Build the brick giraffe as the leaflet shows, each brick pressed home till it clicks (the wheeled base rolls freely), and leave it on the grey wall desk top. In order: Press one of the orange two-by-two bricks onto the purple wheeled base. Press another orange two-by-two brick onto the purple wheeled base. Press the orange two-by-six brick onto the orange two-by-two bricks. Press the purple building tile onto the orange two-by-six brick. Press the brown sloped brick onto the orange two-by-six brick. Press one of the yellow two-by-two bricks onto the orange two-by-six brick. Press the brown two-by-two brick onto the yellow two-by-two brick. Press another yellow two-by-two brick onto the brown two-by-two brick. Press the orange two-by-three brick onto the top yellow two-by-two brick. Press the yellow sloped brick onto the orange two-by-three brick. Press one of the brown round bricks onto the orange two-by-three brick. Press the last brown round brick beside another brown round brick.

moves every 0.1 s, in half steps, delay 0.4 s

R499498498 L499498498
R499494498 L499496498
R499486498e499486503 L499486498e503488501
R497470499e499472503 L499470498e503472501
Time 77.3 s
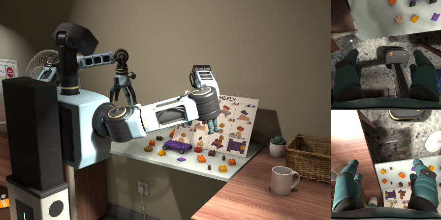C515 R537625626500600500423500564112t519434631i519566631m481566631r481434631e532581551 L450618708500600500577500436112t519566631i519434631m481434631r481566631e377575689

R497454499e499456503 L496454498e503456501
R496440498e500446504 L496440498e504446500
R498432497e499440505 L496432498e504440500
R499432498e499440505 L499432498e506440499
R499440498e500444504 L499440498e504444500
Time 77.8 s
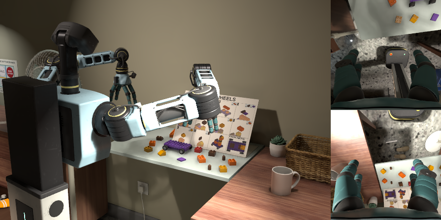C515 R537623627500600500423500564112t519434631i519566631m481566631r481434631e532579551 L450616708500600500577500436112t519566631i519434631m481434631r481566631e377574689

R499442498e500444504 L499442498e504444500
R497444499e500444504 L499442498e503444501
R497440499e499442503 L497440499e503442501
R497440499e499442503 L497440499e503442501
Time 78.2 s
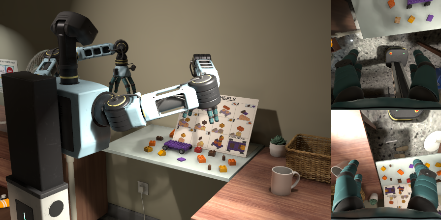C515 R537613626500600500423500564112t519434631i519566631m481566631r481434631e532570551 L450606707500600500577500436112t519566631i519434631m481434631r481566631e377564689

R499440498e499442503 L497442499e503442501
R499442498e499442503 L499444498e503442501
R499444498e499442503 L498444497e503442501
R498450497e501444502 L498448497e503446501
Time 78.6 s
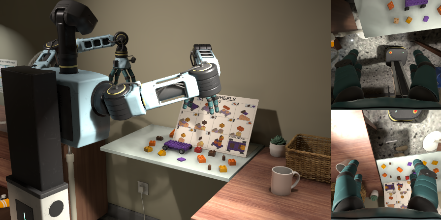C515 R537603627500600500423500564112t519434631i519566631m481566631r481434631e532561551 L450596708500600500577500436112t519566631i519434631m481434631r481566631e377555689

R496460498e501452502 L498460497e501454502
L499476498
R497488499
hold
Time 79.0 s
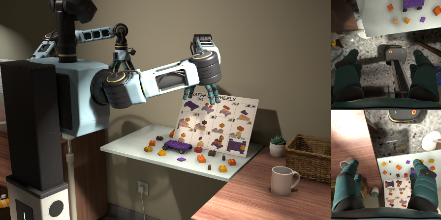C515 R537594627500600500423500564112t519434631i519566631m481566631r481434631e532551551 L450587708500600500577500436112t519566631i519434631m481434631r481566631e377545689

hold
hold
hold
hold
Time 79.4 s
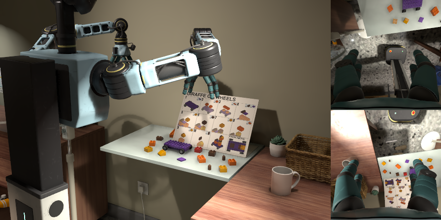C515 R537589626500600500423500564112t519434631i519566631m481566631r481434631e532545551 L450582707500600500577500436112t519566631i519434631m481434631r481566631e377540689

B504499499
L497498499 B510497496
B518495493
B526494491
B534492488
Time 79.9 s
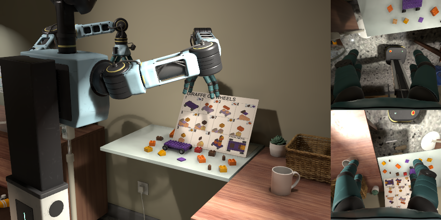C515 R537589627500600500423500564112t519434631i519566631m481566631r481434631e532545551 L450582707500600500577500436112t519566631i519434631m481434631r481566631e377540689

B540490485
B545488484
R499498496 B550487483
B553486481
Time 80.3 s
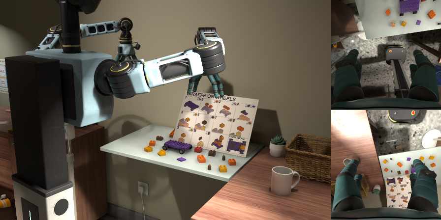C515 R543589628500600500424500565112t519434631i519566631m481566631r481434631e537545553 L458582711500600500576500435112t519566631i519434631m481434631r481566631e385540694

B554486480
B554486480
B554486480
B552486481
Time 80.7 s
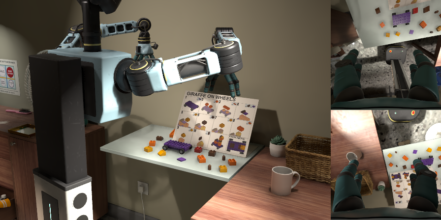C515 R561589633500600500427500569112t519434631i519566631m481566631r481434631e552545558 L480582720500600500573500431112t519566631i519434631m481434631r481566631e406540706

B549487483
B544489484
B539490486
B532492488
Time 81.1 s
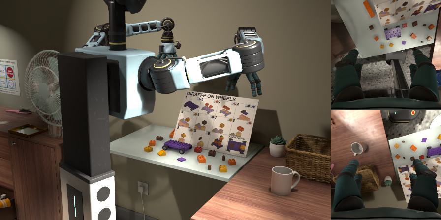C515 R584589638500600500432500573112t519434631i519566631m481566631r481434631e570545563 L508582729500600500568500427112t519566631i519434631m481434631r481566631e432540720

B525494491
B517496494
B509497497
hold
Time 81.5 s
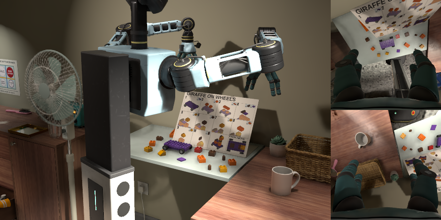C515 R603589641500600500435500576112t519434631i519566631m481566631r481434631e585545566 L531582735500600500565500424112t519566631i519434631m481434631r481566631e455540729

hold
hold
hold
hold
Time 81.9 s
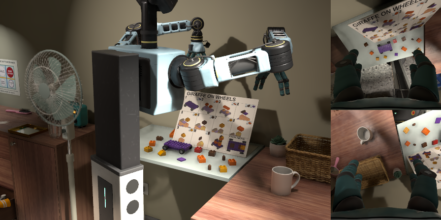C515 R611589642500600500437500577112t519434631i519566631m481566631r481434631e592545567 L541582737500600500563500423112t519566631i519434631m481434631r481566631e465539733

hold
hold
hold
hold
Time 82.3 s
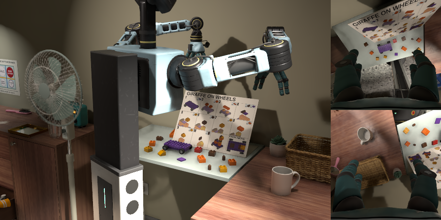C515 R610589641500600500437500577112t519434631i519566631m481566631r481434631e592545568 L540582737500600500563500423112t519566631i519434631m481434631r481566631e465540733

hold
hold
E503501
E521508
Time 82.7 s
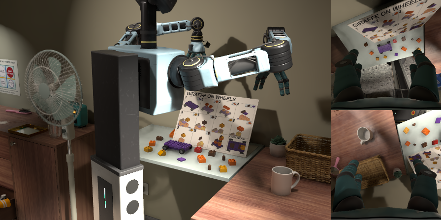C515 R611589641500600500437500577112t519434631i519566631m481566631r481434631e592545568 L541582737500600500563500423112t519566631i519434631m481434631r481566631e465540733

E551520
E579531
E592536
E582532
